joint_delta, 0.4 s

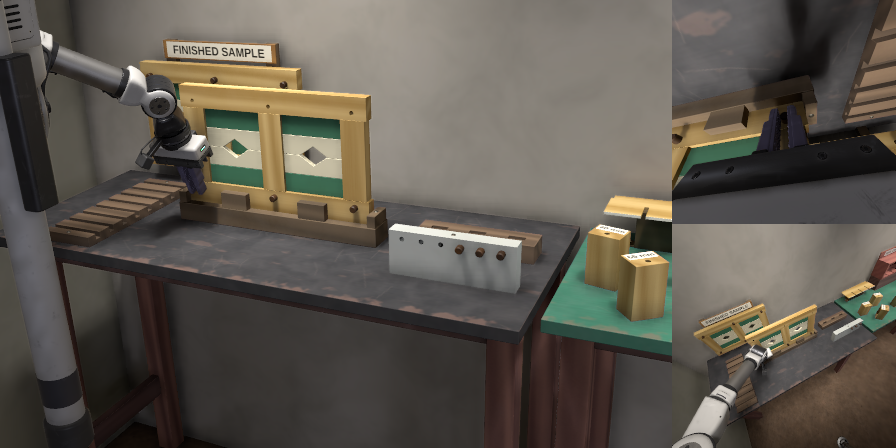R joints -61 105 116 106 102 46 128, 793 115 76, 38 0 -92, -1 100 0, 11. Torso joints 672. Base. Camera -528 -890 630, 82 43 -37, 45 -89 -4

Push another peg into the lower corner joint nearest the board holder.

R499499501502508496494515 B500500500
